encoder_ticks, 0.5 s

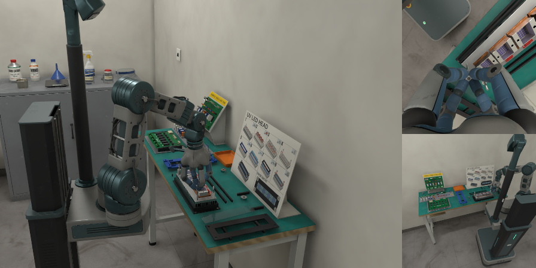R joints 83 -119 4 121 2 50 26, 354 25 112, 9 4 -100, 98 15 9, 9, tips 0 -15 157, 14 0 157, 0 13 158, -14 0 157. Torso joints 536. Base. Camera 92 -1200 792, 20 91 -36, 98 -20 3
2996,691,2093,3424,2066,2613,2342,9,0,-15,157,14,0,157,0,13,158,-14,0,157,536,0,0,2048

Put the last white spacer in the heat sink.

2993,695,2146,3465,2064,2521,2346,0,0,-13,157,11,-1,156,0,8,155,-10,0,155,536,0,0,2048
